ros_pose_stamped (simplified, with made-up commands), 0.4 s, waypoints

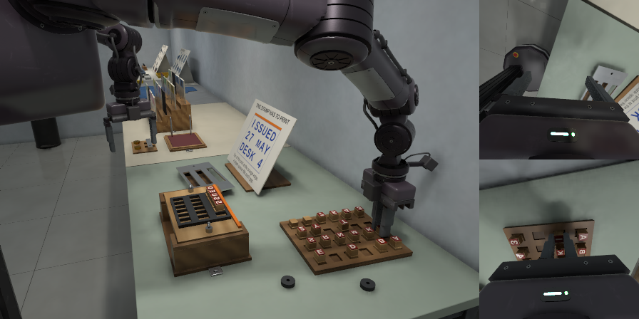R 577 -377 790, 0 0 -100, -46 -89 0, 17. L 330 256 891, 0 0 -100, 99 -13 0, 110. Base. Camera -87 -661 1203, 63 69 -36, 74 -67 -1
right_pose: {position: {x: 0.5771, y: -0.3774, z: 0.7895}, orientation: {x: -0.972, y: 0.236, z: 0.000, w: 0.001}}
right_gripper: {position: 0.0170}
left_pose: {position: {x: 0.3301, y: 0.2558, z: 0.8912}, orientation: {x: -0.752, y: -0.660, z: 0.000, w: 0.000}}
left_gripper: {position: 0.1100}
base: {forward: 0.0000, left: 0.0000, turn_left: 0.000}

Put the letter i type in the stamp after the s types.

right_pose: {position: {x: 0.5766, y: -0.3764, z: 0.8039}, orientation: {x: -0.972, y: 0.236, z: -0.001, w: 0.001}}
right_gripper: {position: 0.0000}
left_pose: {position: {x: 0.3302, y: 0.2558, z: 0.8912}, orientation: {x: -0.752, y: -0.660, z: 0.000, w: 0.000}}
base: {forward: -0.0001, left: 0.0000, turn_left: 0.000}
